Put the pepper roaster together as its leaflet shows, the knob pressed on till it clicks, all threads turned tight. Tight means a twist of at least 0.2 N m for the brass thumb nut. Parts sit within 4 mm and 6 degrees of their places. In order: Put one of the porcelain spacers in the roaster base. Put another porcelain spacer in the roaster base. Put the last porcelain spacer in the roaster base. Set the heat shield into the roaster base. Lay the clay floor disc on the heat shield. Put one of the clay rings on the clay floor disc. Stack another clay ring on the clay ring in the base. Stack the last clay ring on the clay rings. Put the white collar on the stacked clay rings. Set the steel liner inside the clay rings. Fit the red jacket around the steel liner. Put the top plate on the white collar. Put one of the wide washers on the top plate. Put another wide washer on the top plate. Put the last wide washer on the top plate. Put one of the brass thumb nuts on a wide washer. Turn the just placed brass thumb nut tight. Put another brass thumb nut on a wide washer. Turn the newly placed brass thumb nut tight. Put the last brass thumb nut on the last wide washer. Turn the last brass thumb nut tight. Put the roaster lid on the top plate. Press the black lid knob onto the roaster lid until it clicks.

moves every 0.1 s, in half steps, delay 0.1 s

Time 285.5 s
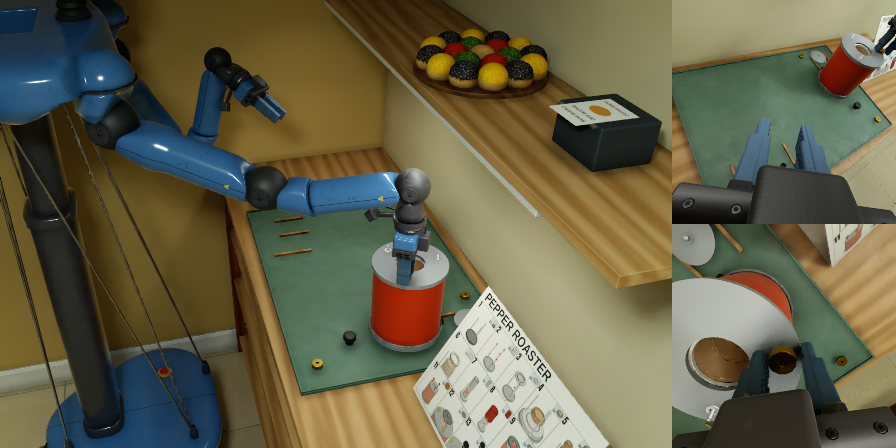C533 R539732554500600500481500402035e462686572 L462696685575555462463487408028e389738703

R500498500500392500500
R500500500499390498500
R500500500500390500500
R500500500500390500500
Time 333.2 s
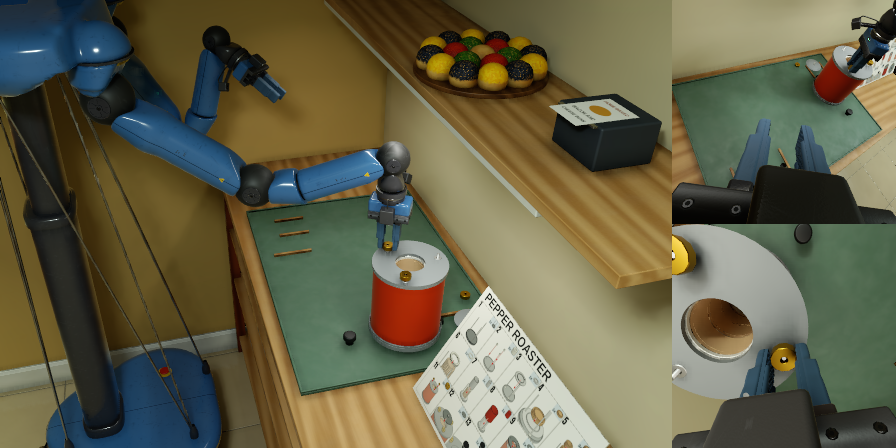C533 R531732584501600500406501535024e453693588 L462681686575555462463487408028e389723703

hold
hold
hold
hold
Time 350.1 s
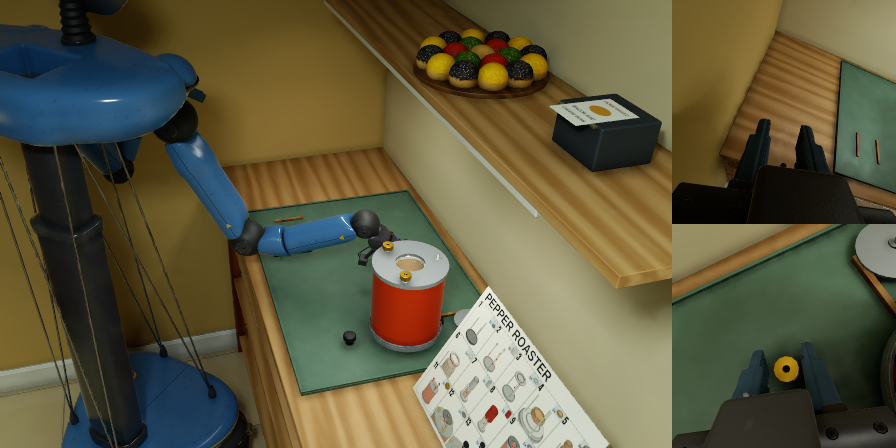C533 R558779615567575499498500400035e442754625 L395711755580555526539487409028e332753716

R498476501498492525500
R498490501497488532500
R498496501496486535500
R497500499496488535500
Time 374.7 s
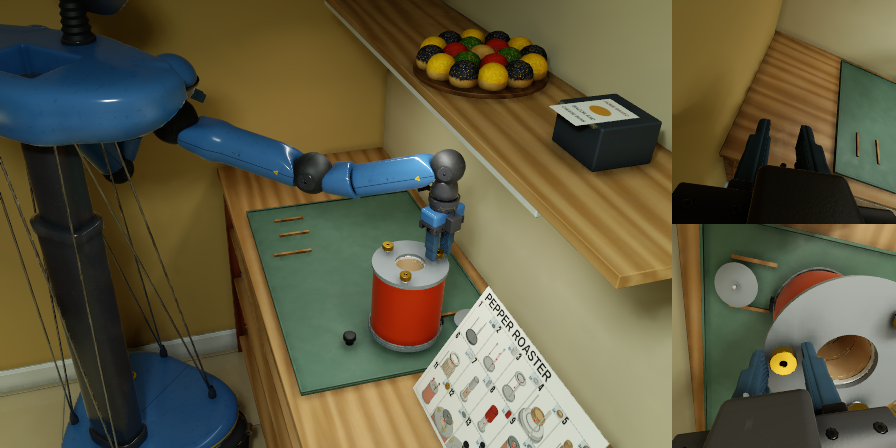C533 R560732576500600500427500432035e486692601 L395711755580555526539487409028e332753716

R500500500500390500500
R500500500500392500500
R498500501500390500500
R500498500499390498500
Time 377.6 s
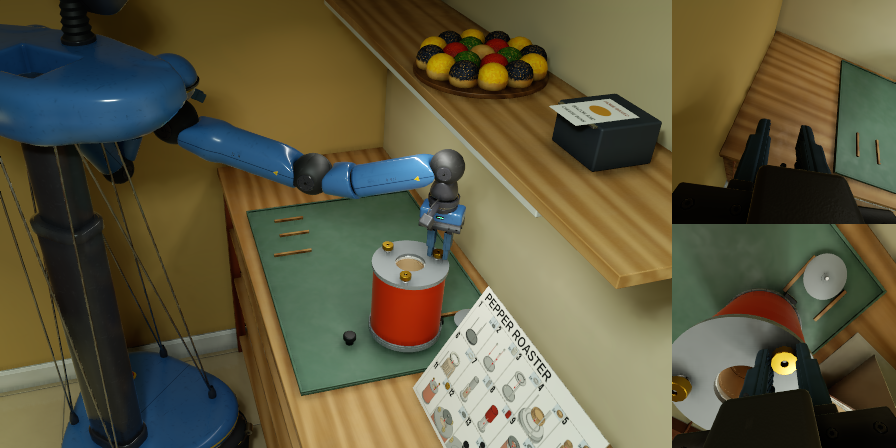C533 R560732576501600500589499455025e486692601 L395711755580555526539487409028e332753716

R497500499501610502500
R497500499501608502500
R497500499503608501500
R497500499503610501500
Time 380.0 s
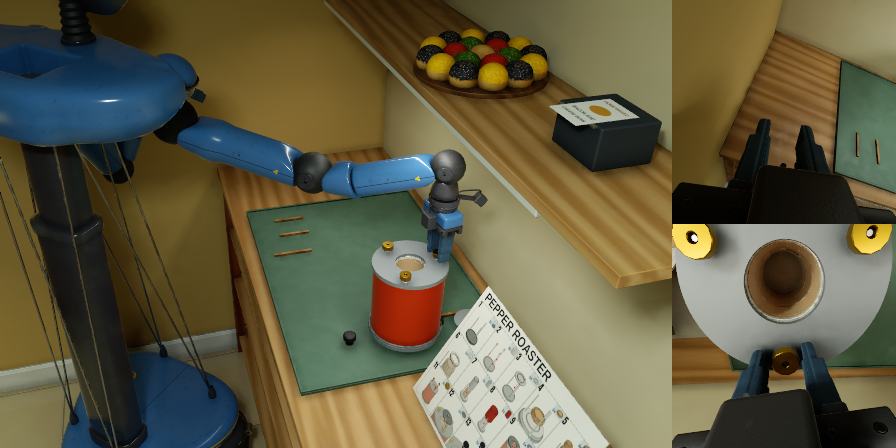C533 R560732575500600500449500586035e486692601 L395711755580555526539487409028e332753716

R500500500500390500500
R500500500500390500500
R500498500499392498500
R500498500500390500500
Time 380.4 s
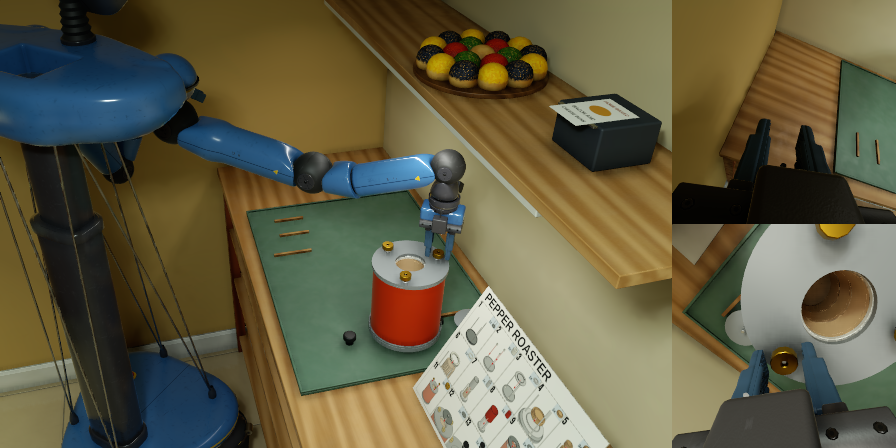C533 R560732576500600500402500519035e486692601 L395711755580555526539487409028e332753716

R500500500500390500500
R500500500500392500500
R498500501500392500500
R498498501500390500500
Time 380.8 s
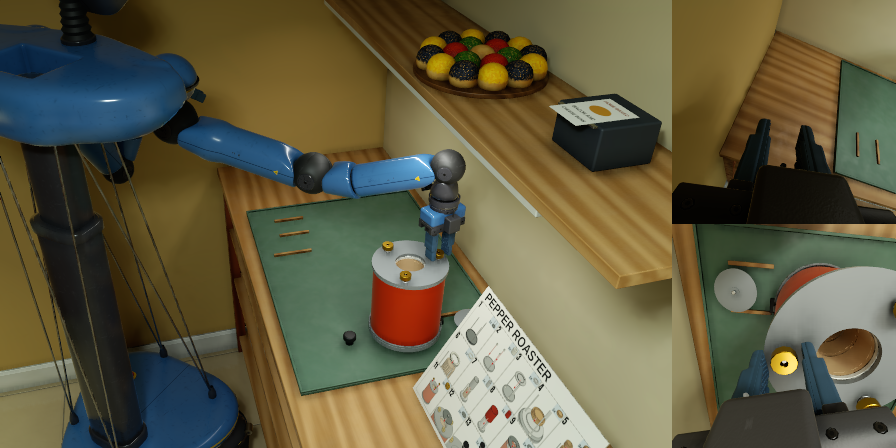C533 R560732576500600500420500440035e486692601 L395711755580555526539487409028e332753716

R500500500500390500500
R499500498500390500500
R499498498500390500500
R500498500499392498500
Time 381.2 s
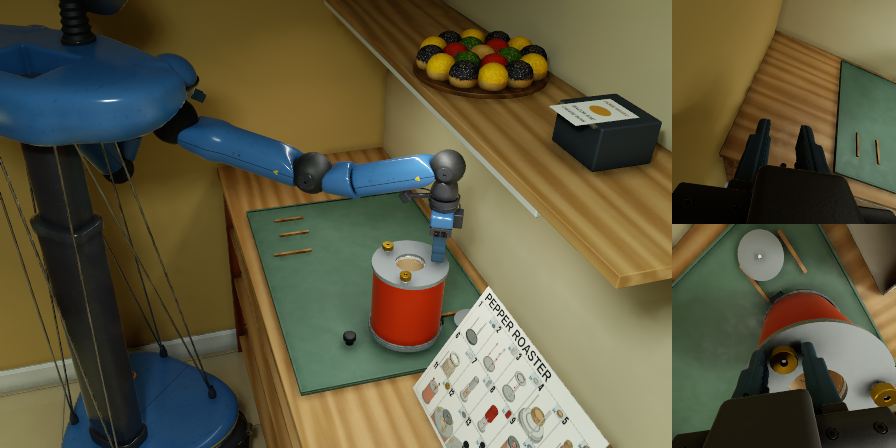C533 R560732576500600500491500400035e486692601 L395711755580555526539487409028e332753716

R500500500499392498500
R498500501500390500500
R500500500500390500500
R500500500500390500500
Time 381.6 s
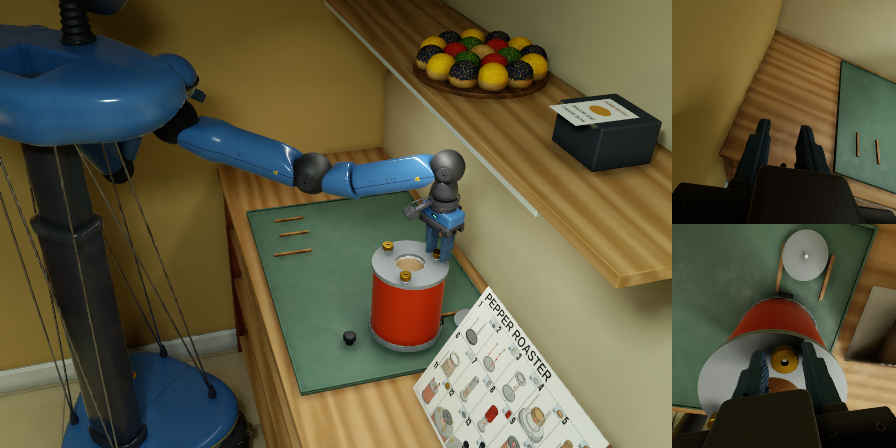C533 R560732576500600501568500427035e486692601 L395711755580555526539487409028e332753716

R500498500499392498500
R500498500499392498500
R498500501497390499500
R500500500498390501500
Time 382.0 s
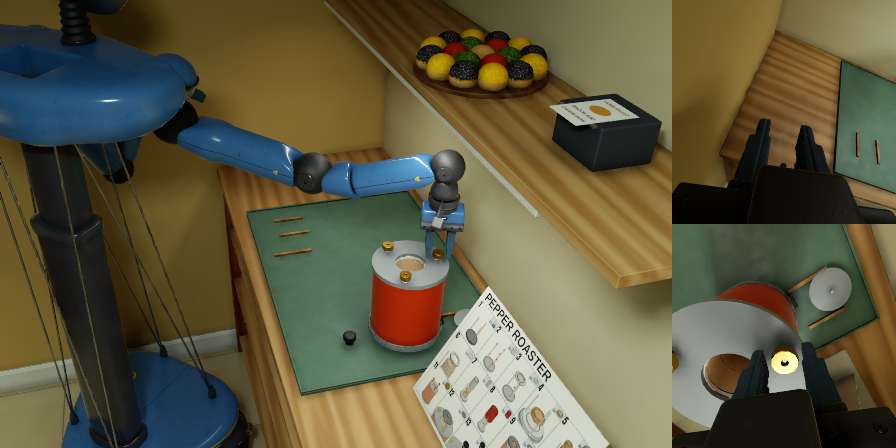C533 R560732576501600501600499501035e486692601 L395711755580555526539487409028e332753716

R500500500500390500478
R500498500500390500500
R499500498500400500500
R500498500499438498500
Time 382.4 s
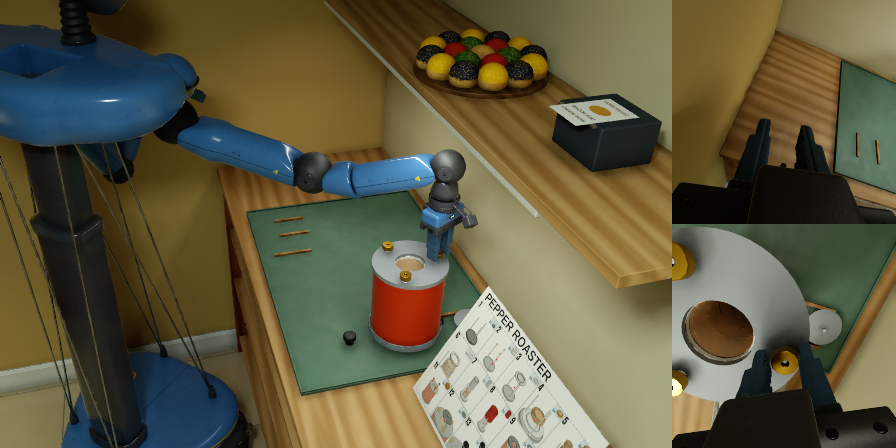C533 R560732576500600500567500575026e486692601 L395711755580555526539487409028e332753716

R497498499499478498500
hold
hold
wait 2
R500498500502540499500
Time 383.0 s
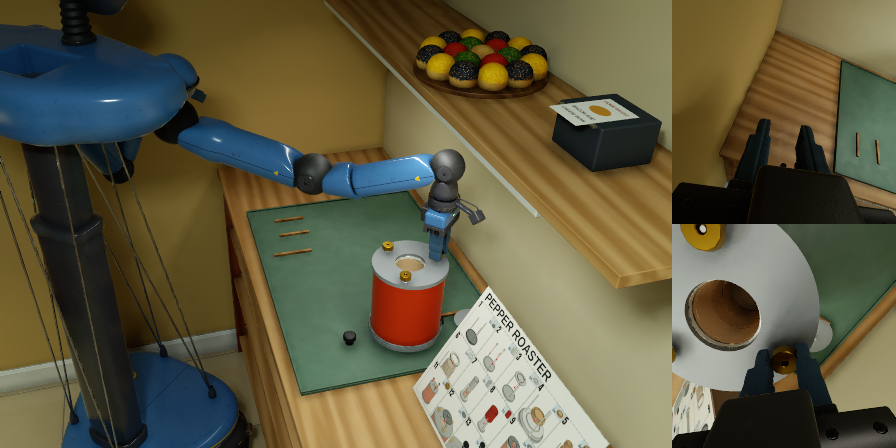C533 R560732576501600500552500586025e486693601 L395711755580555526539487409028e332753716

R500498500502580499500
R499498498502592499500
R497498499502592499500
R497498499502592499500
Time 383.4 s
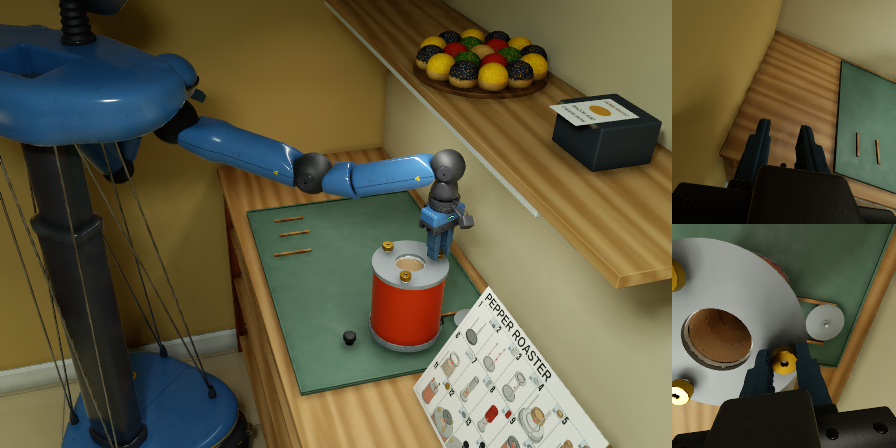C533 R560732576500600500585500553025e486692601 L395711755580555526539487409028e332753716

R497498499502592499500
R497498499500592500500
R497498499500592500500
R497498499500592500500
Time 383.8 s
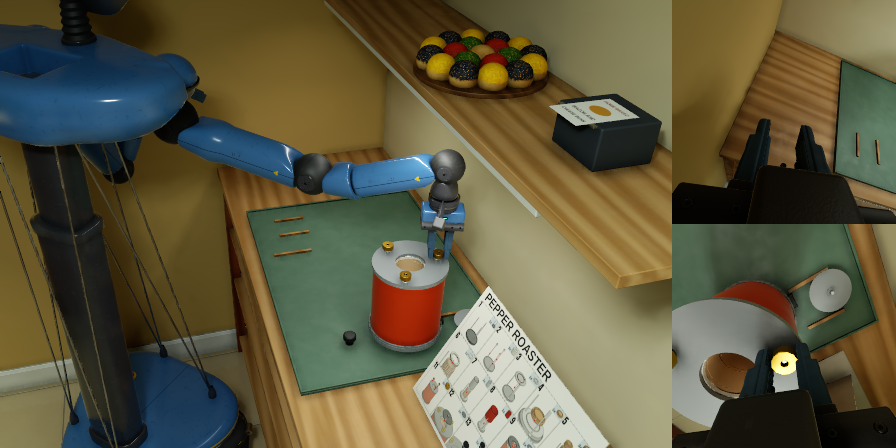C533 R560732576501600500599499485025e486692601 L395711755580555526539487409028e332753716

R497498499501592502500
R497498499503594501500
R497498499502594499500
R497498499501592502500
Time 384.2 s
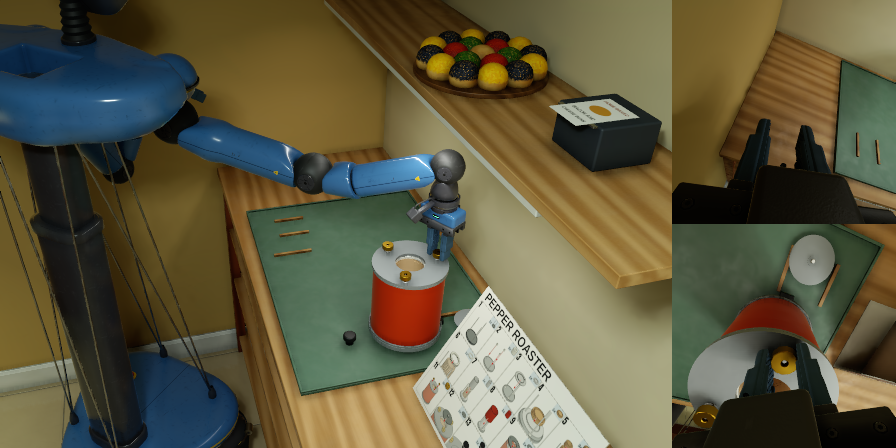C533 R560732576501600500565500424025e486692601 L395711755580555526539487409028e332753716

R497498499501592502500
R497498499500594500500
R497498499500592500500
R497498499502592499500
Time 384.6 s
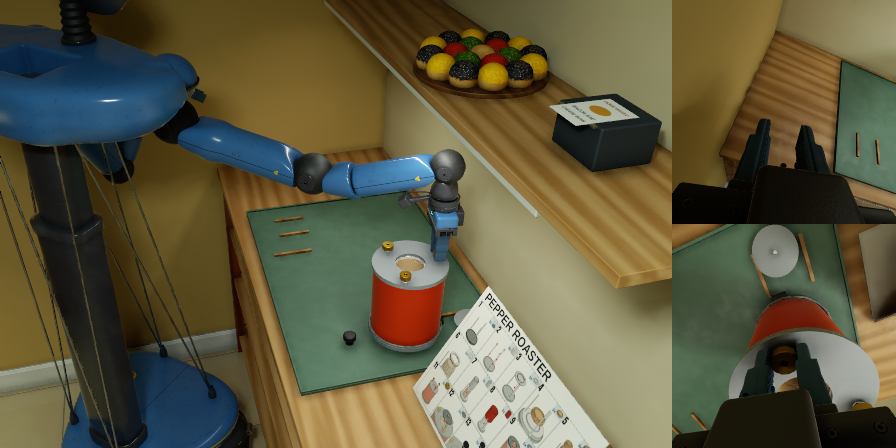C533 R560732576501600500500500400025e486692601 L395711755580555526539487409028e332753716

R497498499502592499500
R497498499503592501500
R497498499503594501500
R497498499502594499500
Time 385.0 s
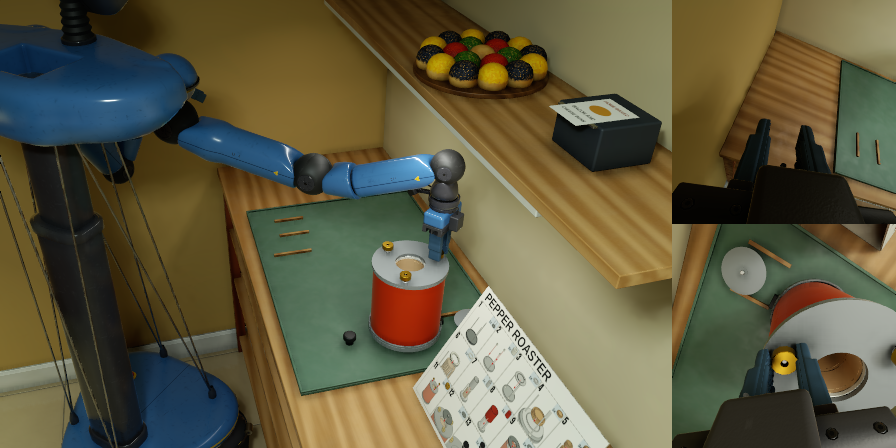C533 R560732576500600500435500424025e486692601 L395711755580555526539487409028e332753716

R497498499500592500500
R497498499500592500500
R497498499500592500500
R497498499502592499500
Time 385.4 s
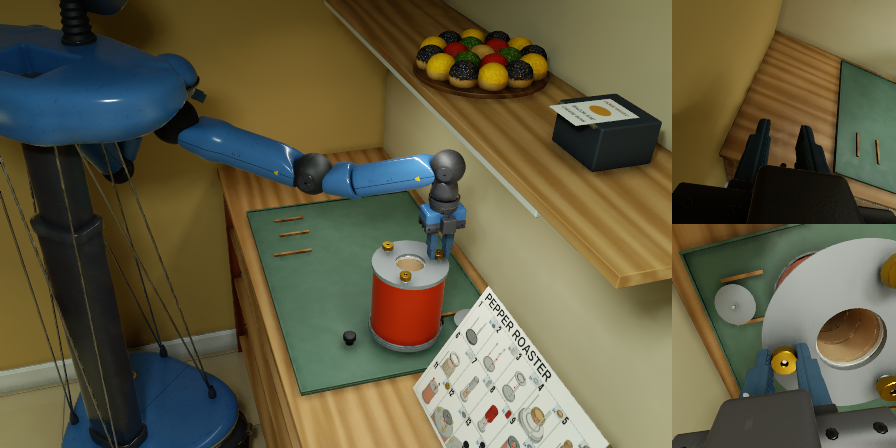C533 R560732576500600500401500485025e486692601 L395711755580555526539487409028e332753716

R497498499502592499500
R497498499500594500500
R497498499501594502500
R497498499501594502500
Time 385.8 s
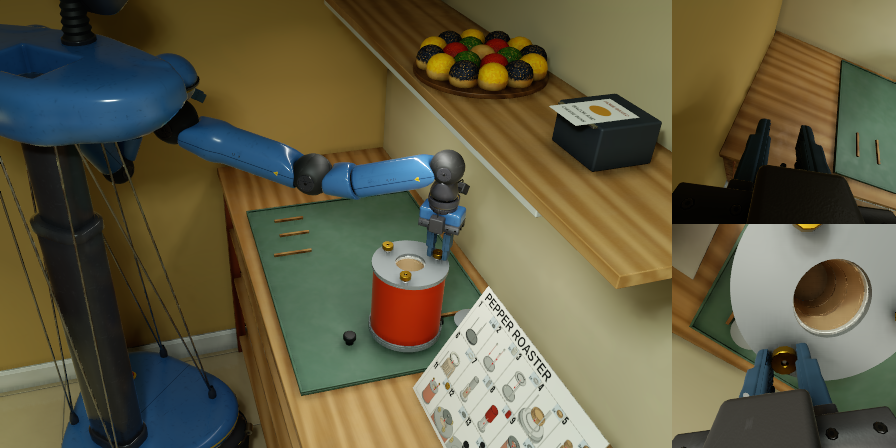C533 R560732576501600500415501552025e486693601 L395711755580555526539487409028e332753716

R497498499500590500500
R500498500500568500500
R500498500500544500500
R500498500500534500500
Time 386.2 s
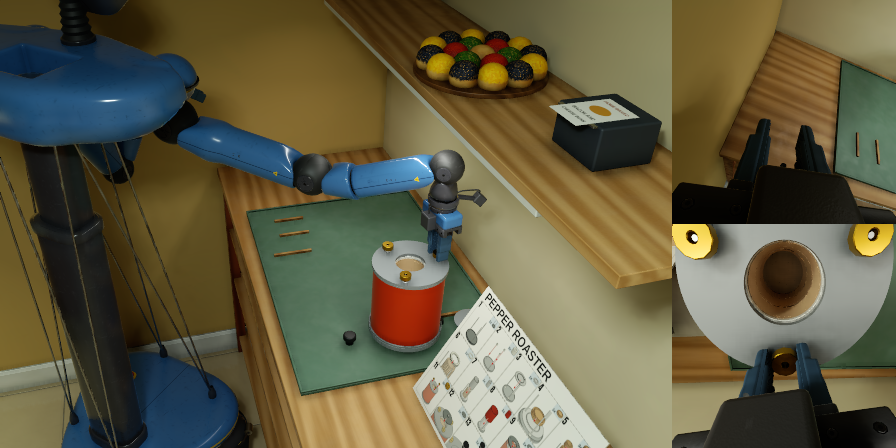C533 R560732576500600500461500592025e486692601 L395711755580555526539487409028e332753716

R500498500500532500500
R500498500500530500500
R500498500500530500500
R500498500500520500500
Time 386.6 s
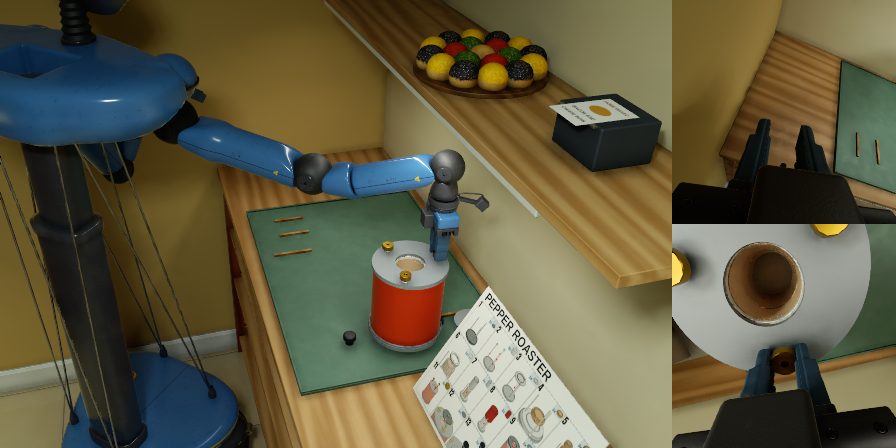C533 R560732576500600500484500599024e486692601 L395711755580555526539487409028e332753716

R500498500500496500500
R500498500500492500500
hold
hold
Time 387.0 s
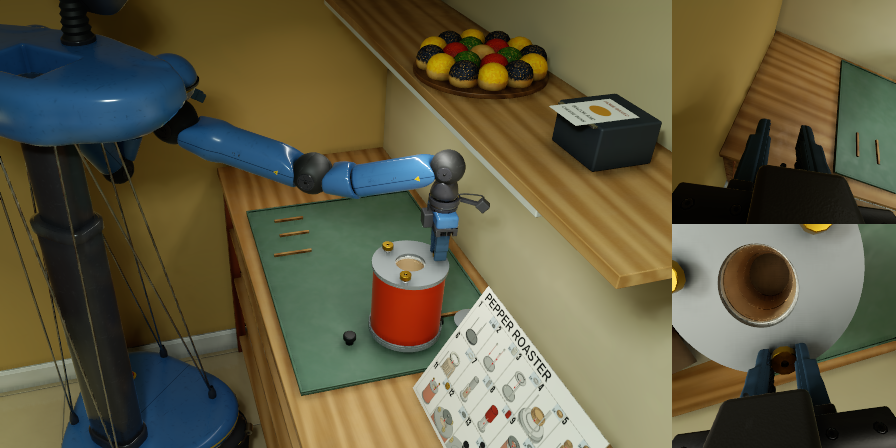C533 R560732576500600500489500599024e486692601 L395711755580555526539487409028e332753716

hold
R498498501500518500500
R498498501500534500500
R498498501500528500500
hold
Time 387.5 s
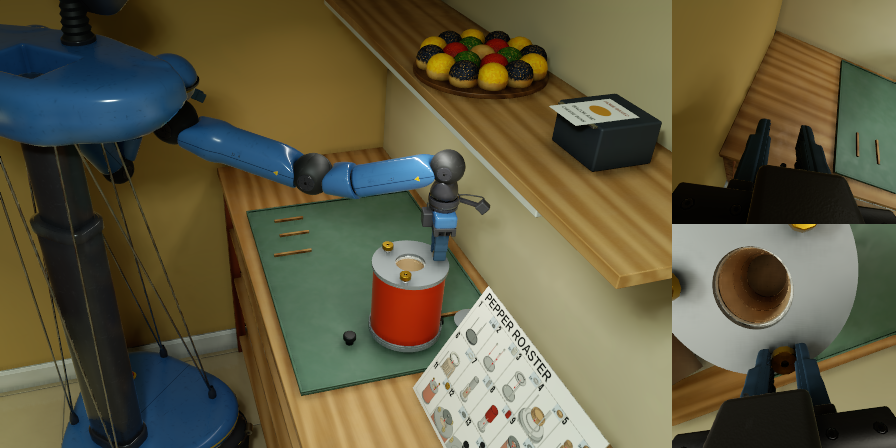C533 R560732576500600500500500600024e486692601 L395711755580555526539487409028e332753716

hold
R498498501500504500511
hold
hold
hold
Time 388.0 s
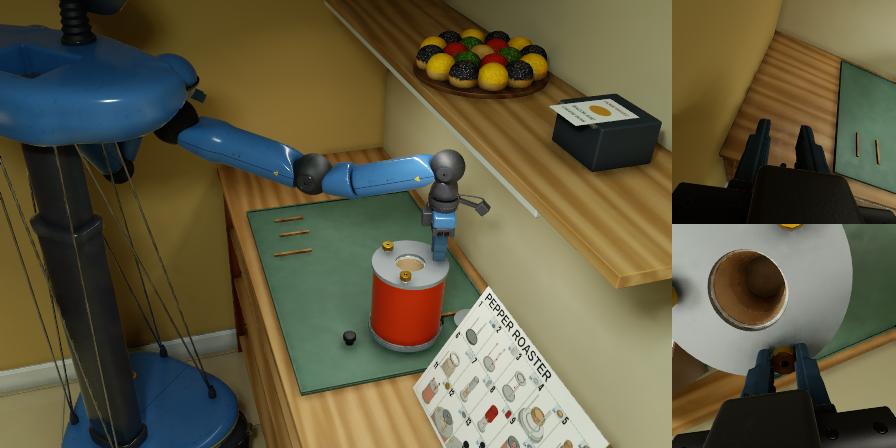C533 R560732576500600500504500600024e486693601 L395711755580555526539487409028e332753716

hold
R500500500
R499498498
R502480499
R504464498499498498500
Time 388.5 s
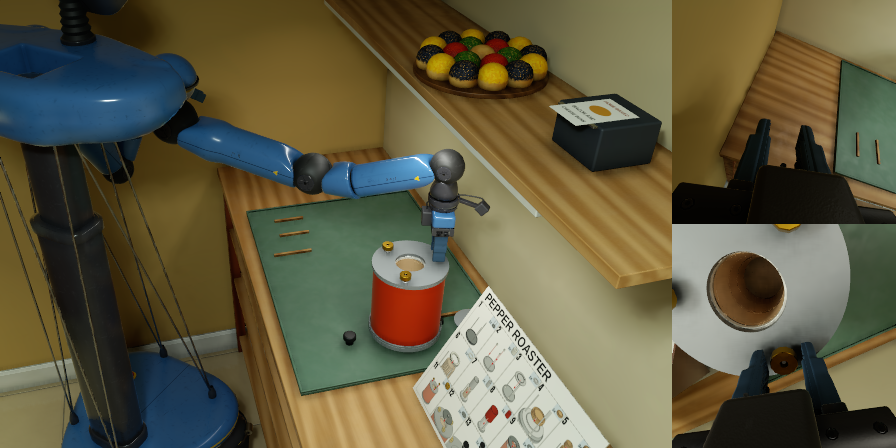C533 R560732576500600500505500600035e486692601 L395711755580555526539487409028e332753716

R507466501494488496500
R511478506488478497500
R511490510487472499500
R508494512486468502493
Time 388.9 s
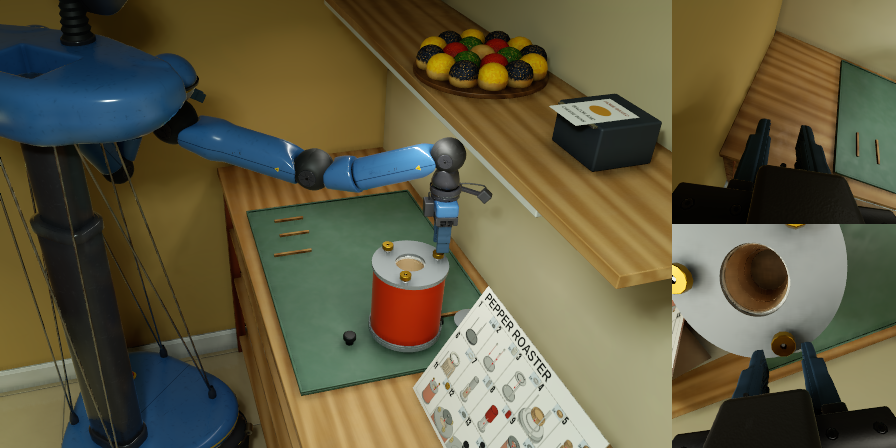C533 R562726576503600495496505600035e487690602 L395711755580554526539487409028e332753716

R506498513485466505500
R506496513485466507500
R506494513486466508500
R506496513486466508500
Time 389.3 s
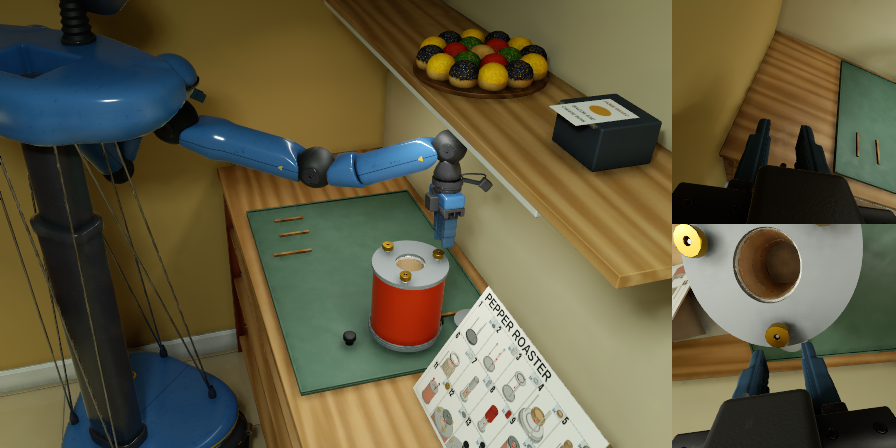C533 R563725579502599485471515595035e488691607 L395711755580555526539487409028e332753716

R506496513486466508500
R506496513486468508500
R508496512486468508500
R508496514486466508500
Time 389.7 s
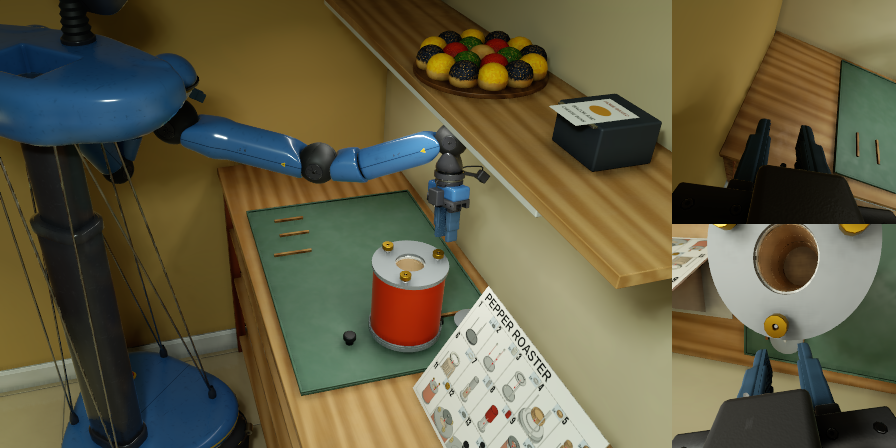C533 R565724582500597475447521582028e490691612 L395711755580555526539487409028e332753716

R508494514486466508500
R508494514486466508500
R508496512486466508500
R508496514486468508500
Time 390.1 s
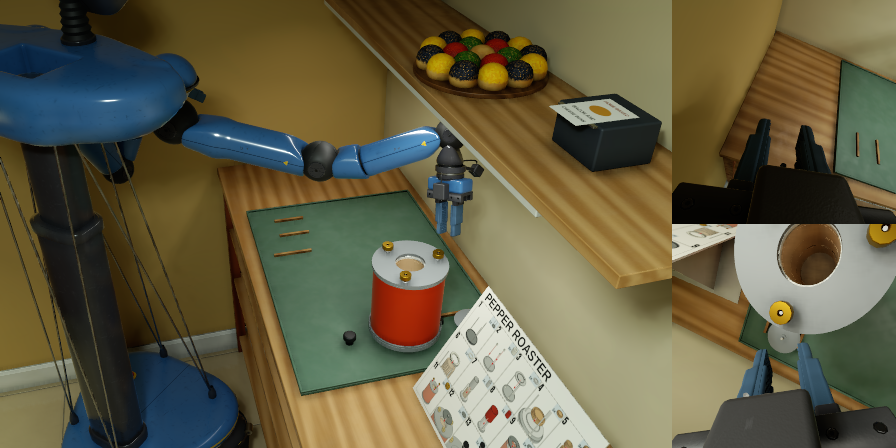C533 R567723585502594465426525562028e490692617 L395711755580555526539487409028e332753716

R510496513486468508500
R510496513486466508500
R508494514486466508500
R510494513484466509500
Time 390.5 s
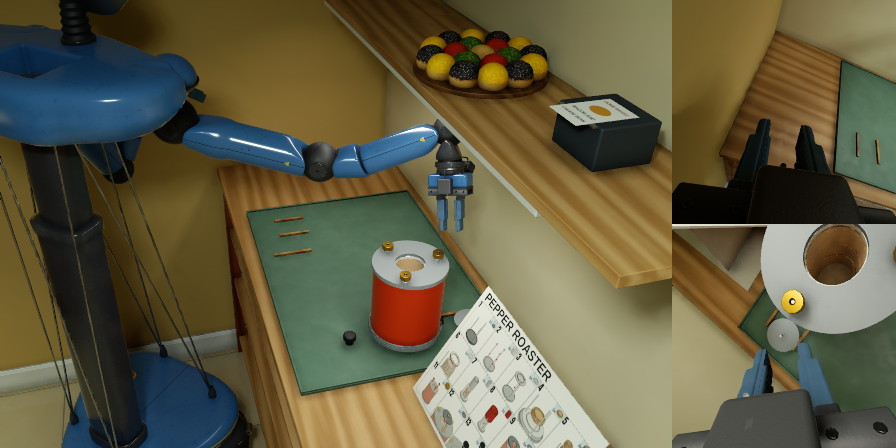C533 R569722588506590456411525538028e490696621 L395711755580555526539487409028e332753716

R511494515484466509500
R511496515486468508500
R510496513486468508500
R511494515486466508500
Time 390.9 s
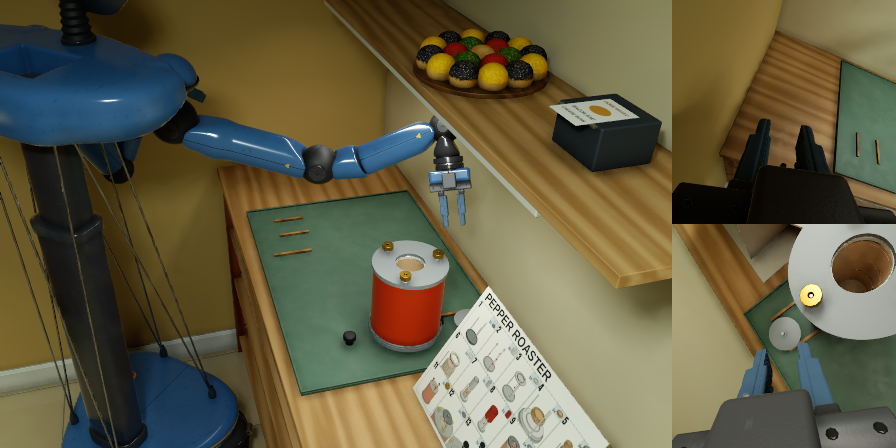C533 R571721591513585449403521511028e489699625 L395711755580555526539487409028e332753716

R511494515486466508500
R511494515486468508500
R511494515486468508500
R512496517486466508500
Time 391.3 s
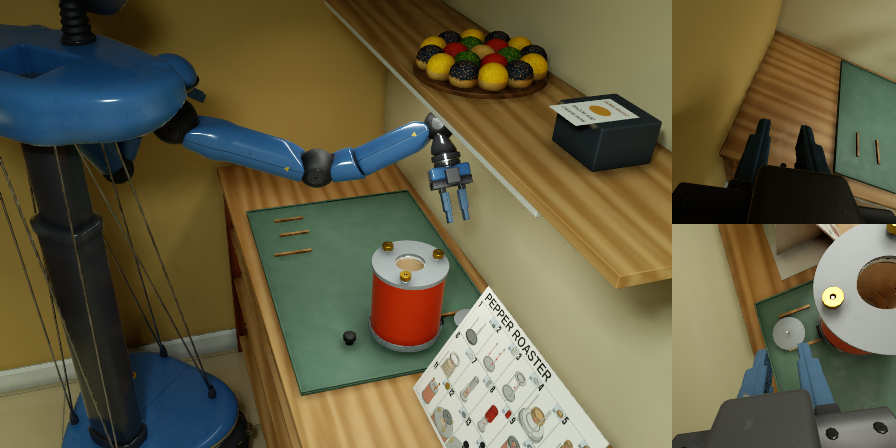C533 R574720594521580444402514484028e488704628 L395711755580555526539487409028e332753716

R514494516486466508500
R511494515486468508500
R510494513488472508500
R508496512490476507500
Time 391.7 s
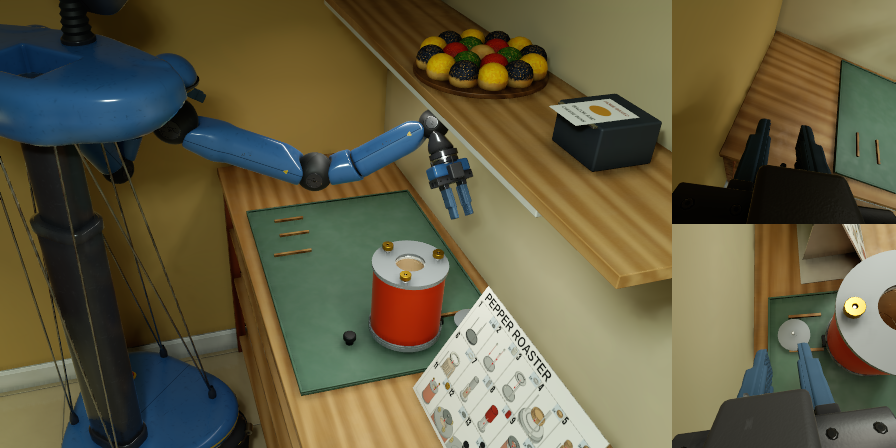C533 R577719598530576443409505458028e486708631 L395711755580555526539487409028e332753716

R505498506495486502500
hold
R499500498500500500500
hold
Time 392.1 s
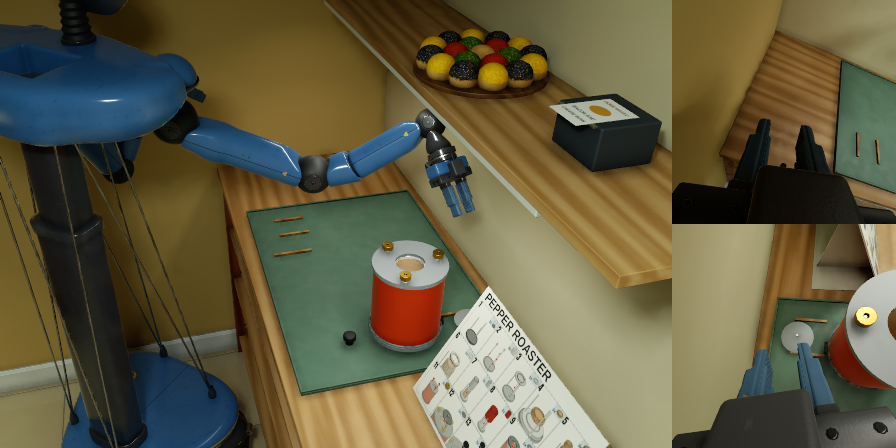C533 R578718599535574443414500448028e485710632 L395711755580555526539487409028e332753716

hold
B496495499
B489487498
B483478497
B480474497
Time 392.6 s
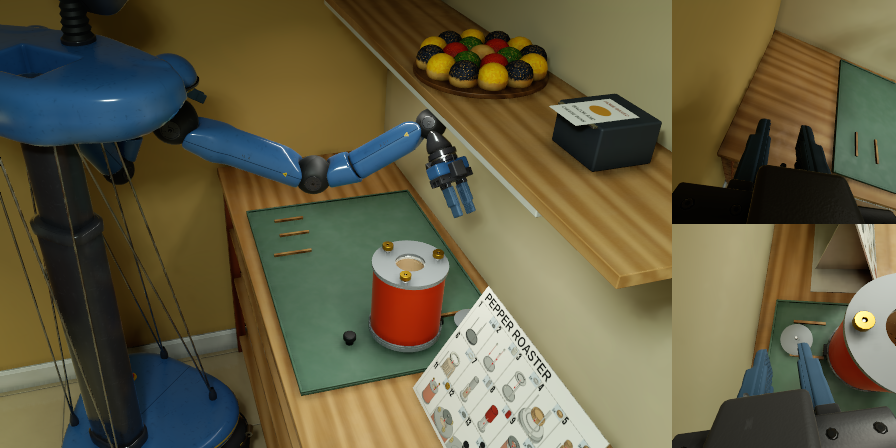C533 R578718597535574442414500449028e487710628 L396711754580555526539486409028e333753713

B481475496
B484480497
B491489498
hold
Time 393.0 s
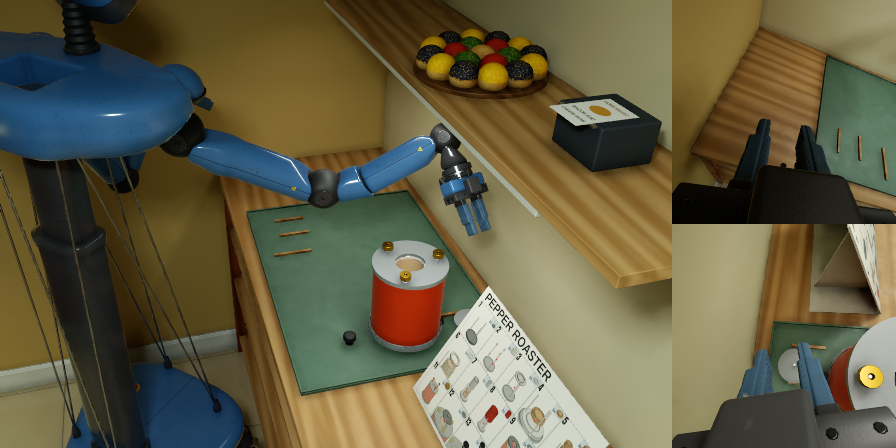C533 R584719579534575443414500450028e492710614 L404710738580555525538487408028e340753701

hold
hold
hold
hold
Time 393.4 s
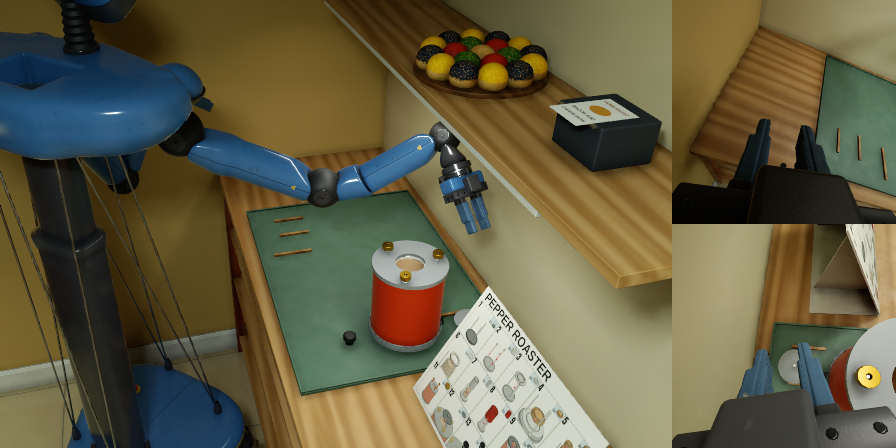C533 R583718581534574442414500449028e492710614 L403711740580554525538486409028e340753700

hold
hold
hold
hold
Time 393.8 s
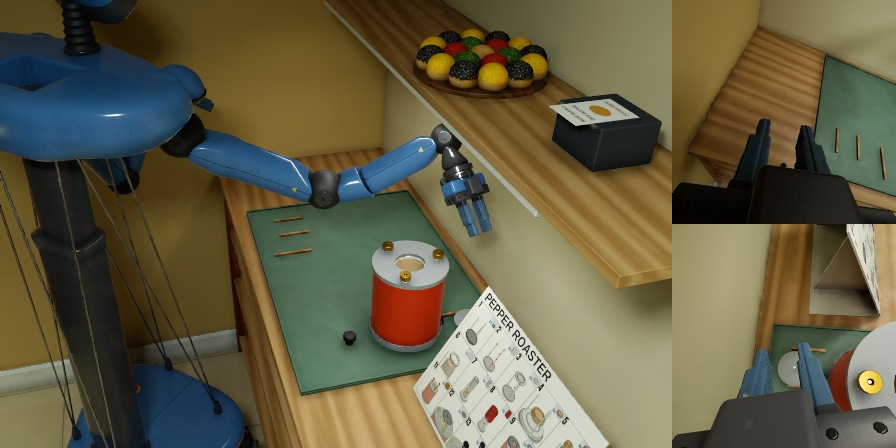C533 R584719579534574442414500450028e492710613 L404711738580555525538487408028e340753700

hold
R499504498 L499502498
R501516497e500516500 L501514497e500516500
R501532497e500532500 L501532497e501534502
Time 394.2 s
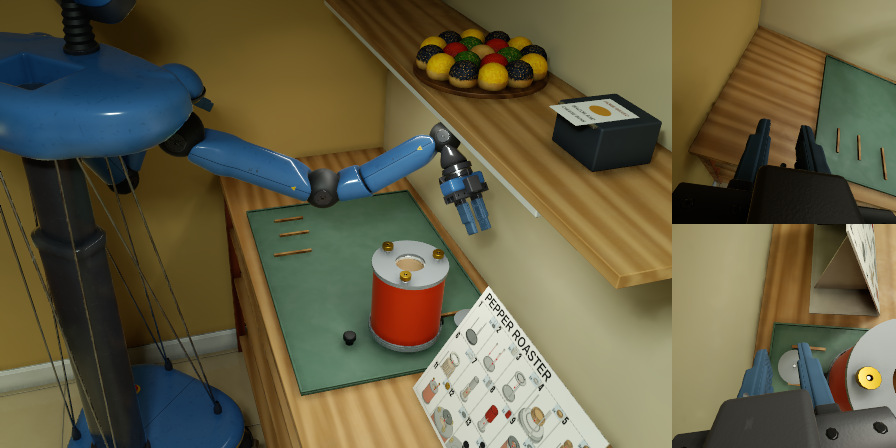C533 R584719580534574442414500449028e492710614 L404711739580555525538487408028e339753700

R500544500e500544500 L500544500e499544498
R501548502e498544501 L501548502e495544494
R500546500e498544501 L499546503e495544494
R497538499e500540500 L498538501e501540502
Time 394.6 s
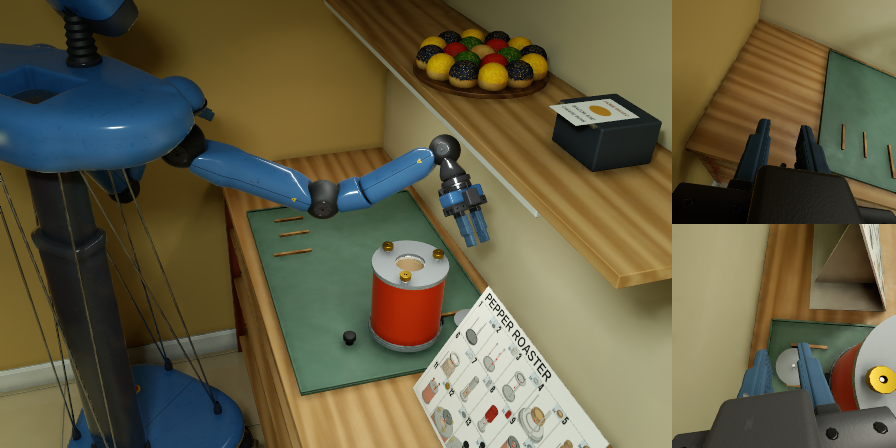C533 R584728580534574442414500450028e492718613 L404720739580555525538487408028e339762699

R499522498e503530501 L499522498e509528511
R500506500
hold
hold
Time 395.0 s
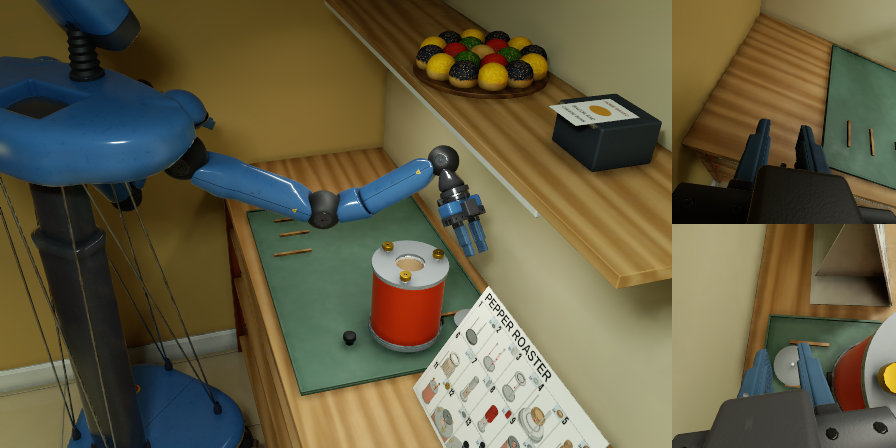C533 R584734580534574442414500450028e492725614 L404726739580555525538487408028e340768700

hold
hold
R500526500
R501556502
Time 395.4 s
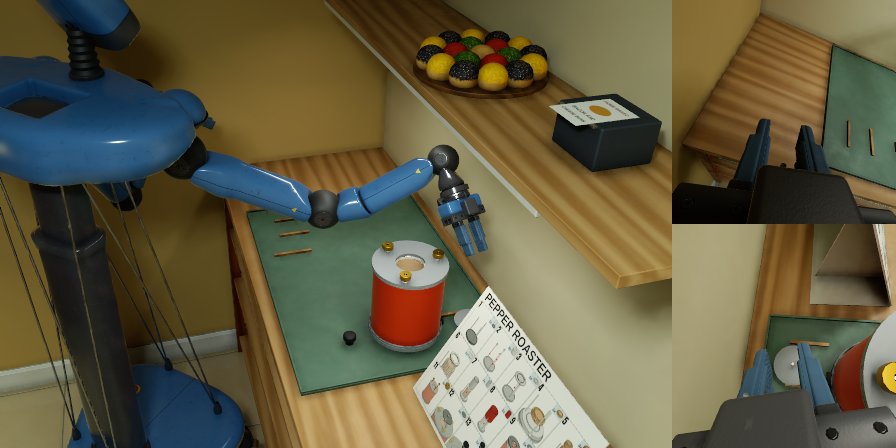C533 R584733580534574442414500450028e492725614 L404726739580554525538487408028e340768700

R503582503
R503596503
R499600503
R498596501500502500500
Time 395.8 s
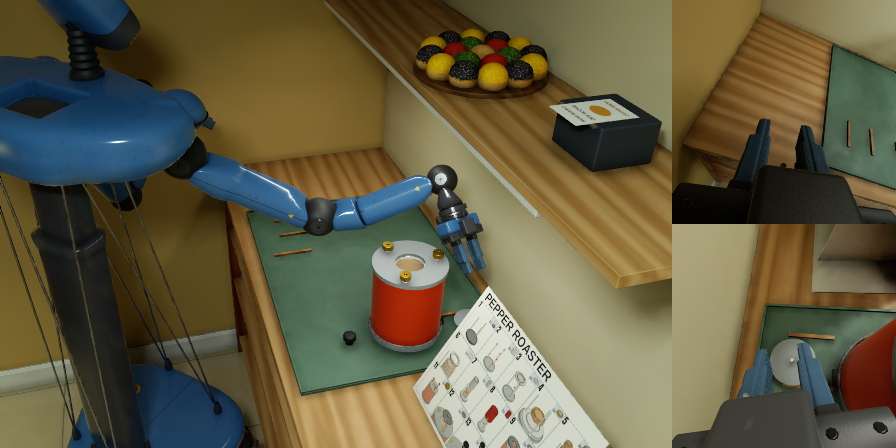C533 R584750580534574442414500450028e489731614 L404726739580555525538487408028e340768700

R498578501
R499554503
R498528501
hold
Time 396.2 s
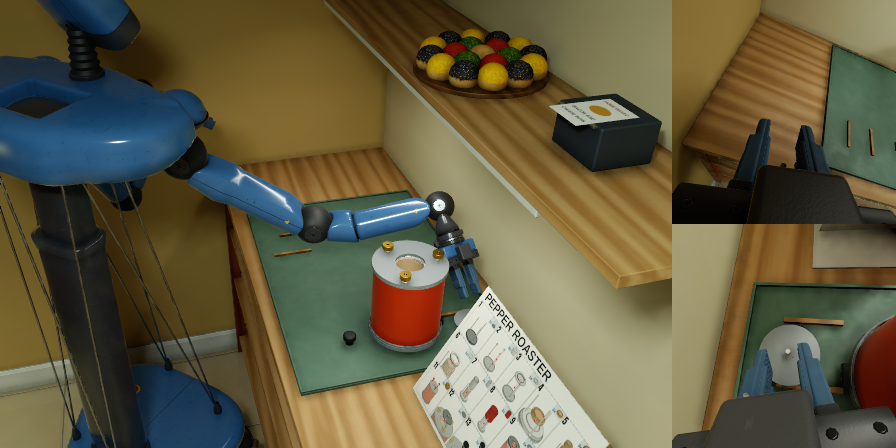C533 R584767581533574442413500450028e486736614 L404726739580555525538487408028e340768700

R500498500
hold
R502500499
R506510489
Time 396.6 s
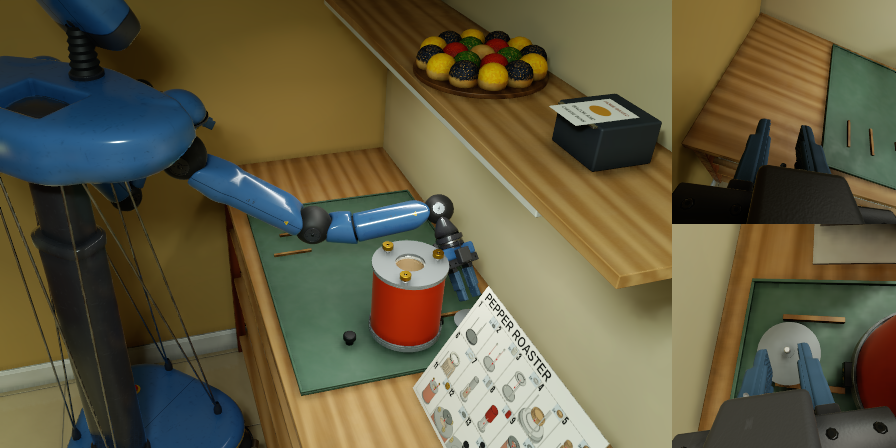C533 R584768581533574442413500450028e486737614 L404726739580555525538487408028e340768700

R510522478
R511532475
R510536478
R507532486
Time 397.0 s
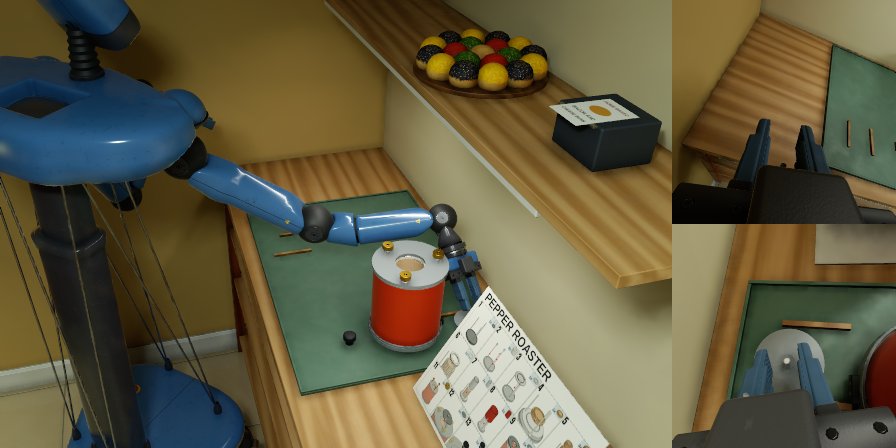C533 R586774576533574442413500450028e487735612 L404726739580555525538487408028e340768700

R504526494
R501514497
hold
R500500500502498499500
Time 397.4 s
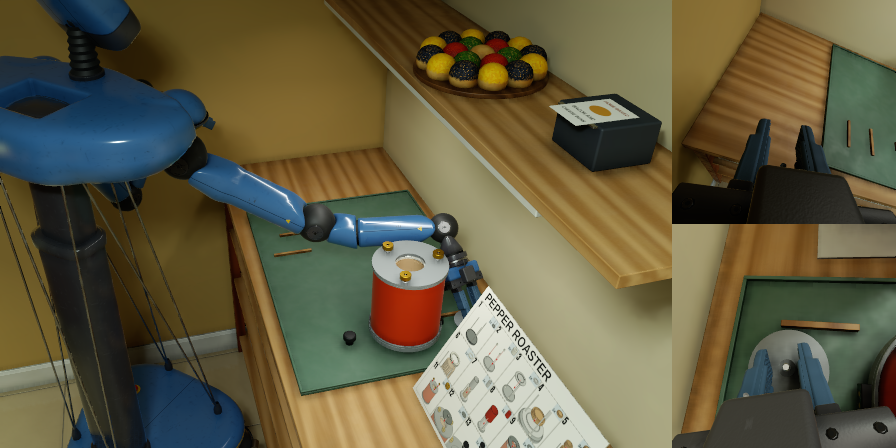C533 R587779575533574442413500450028e488733611 L404726739580555525538487408028e340768700

R500500500502498499472
R500500500500500500500
hold
hold
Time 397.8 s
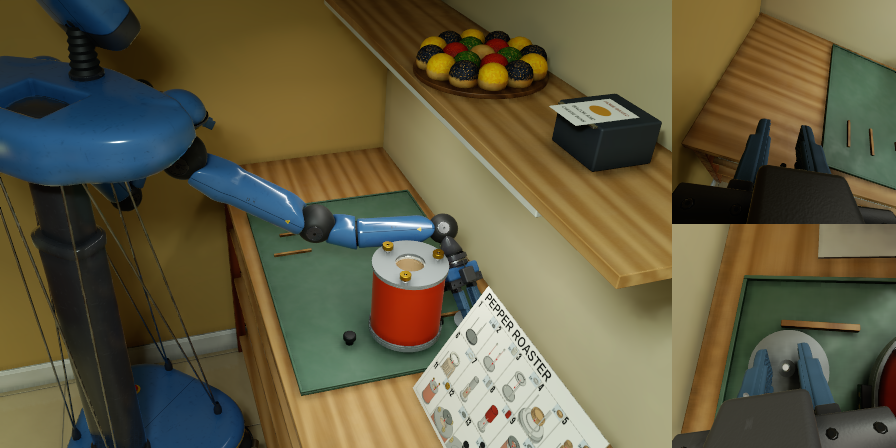C533 R587779575534574442413500450026e487734611 L404726739580555525538487408028e340768700

hold
hold
hold
hold
R500474500
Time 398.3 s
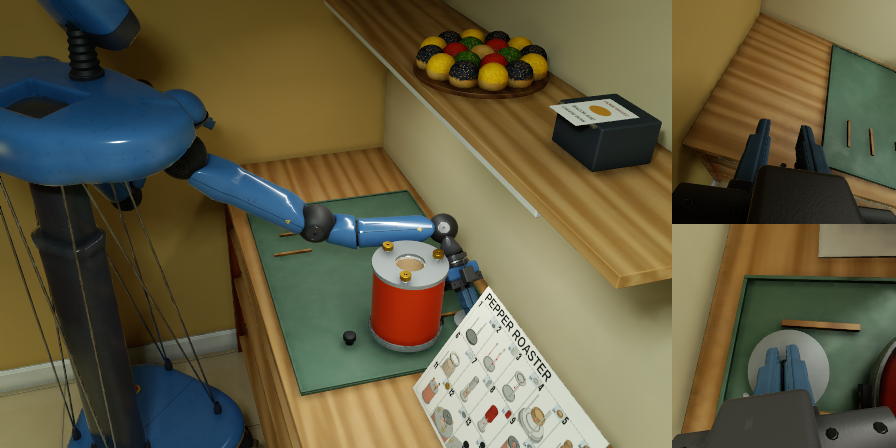C533 R587779575534574442413500450007e488734611 L404726739580555525538487408028e340768700

R501446502500498500500
R502422505500492500500
R502404510498486501500
R502396514498482501500
